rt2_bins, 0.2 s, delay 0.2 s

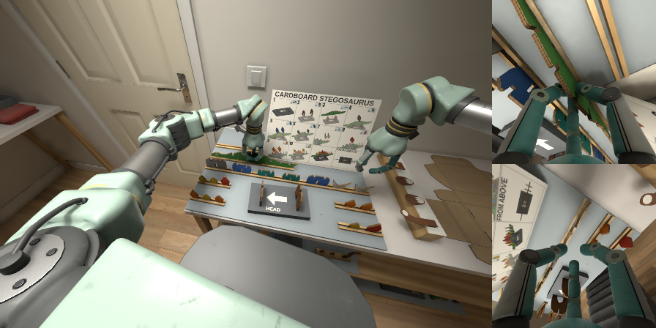R 579 -225 163, 0 0 -100, -99 -14 0, 24, tips 0 -20 147, 17 10 146, -17 10 146. L 591 179 51, 0 0 -100, 99 15 0, 2, tips 0 11 146, 5 -5 144, -6 -5 144. Base. Camera 101 27 583, 62 23 -75, 35 -94 0

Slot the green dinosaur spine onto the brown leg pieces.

0 128 128 128 128 128 128 212 128 128 128 128 128 128 128 128 128 129 128 138 128 128 128 224 128 126 126 126 130 125 130 130 125 128 128 128
